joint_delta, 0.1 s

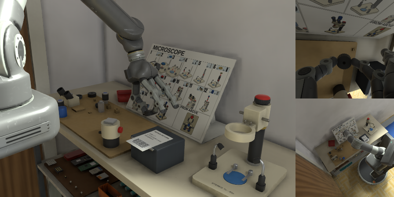R joints -49 49 -46 106 5 50 79, 573 25 85, -2 -36 -93, -7 -93 36, 33, tips 0 -30 175, 30 97 176, 0 25 177, -30 96 175. Torso joints 733. Base. Camera -163 -633 473, 70 63 -34, 67 -74 1

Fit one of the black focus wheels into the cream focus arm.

R461554446495395519482485t500512496i500500500m500481494r500498501 B500500500
